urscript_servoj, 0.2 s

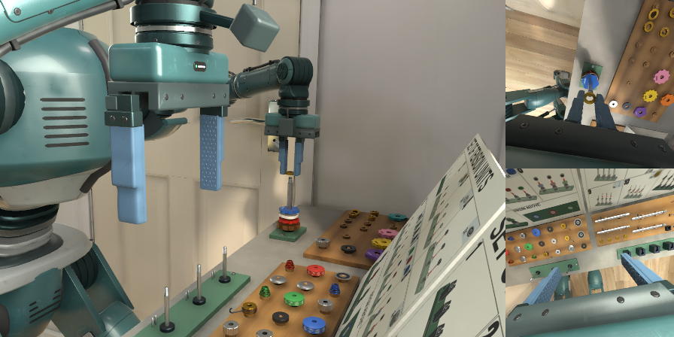R joints 89 43 -62 115 -78 115 -105, 379 -174 235, 0 0 -100, 0 -100 0, 110. L joints 88 97 -77 129 98 -99 -57, 291 394 150, -1 0 -100, 100 0 -1, 20. Torso joints 323. Base. Camera 589 -485 326, -40 90 -19, 91 41 2
servoj([1.5518, 0.7565, -1.0783, 2.0152, -1.3646, 2.0060, -1.8406]) # right
rq_move(0) # right
servoj([1.5367, 1.6861, -1.3472, 2.2536, 1.7021, -1.7228, -0.9892]) # left
rq_move(208) # left
set_torso([0.323])
set_base([0.000, 0.000, 0.0000])

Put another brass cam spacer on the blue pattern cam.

servoj([1.5322, 1.6873, -1.3509, 2.2516, 1.6969, -1.7162, -0.9931]) # left
rq_move(235) # left
